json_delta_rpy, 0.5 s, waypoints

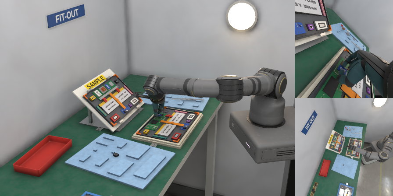R 469 -175 30, 6 -4 -100, -54 -84 0, 6, tips 15 25 91, 15 50 92, 6 38 53. Base. Camera 716 1253 764, -13 -90 -41, -99 15 -3

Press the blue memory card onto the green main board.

{"arm": {"position": {"x": 1.4, "y": 2.8, "z": -5.1}, "rotation": {"roll": 0.0, "pitch": 0.0, "yaw": -1.0}, "grip": 0.00, "thumb": {"thumb_x": 0.2, "thumb_y": 5.9, "thumb_z": -2.9}, "index": {"index_x": 0.8, "index_y": -4.9, "index_z": -2.4}, "middle": {"middle_x": 0.0, "middle_y": 0.1, "middle_z": 0.0}}, "base": {"forward": 0.1, "left": 0.1, "turn_left": 0.0}}
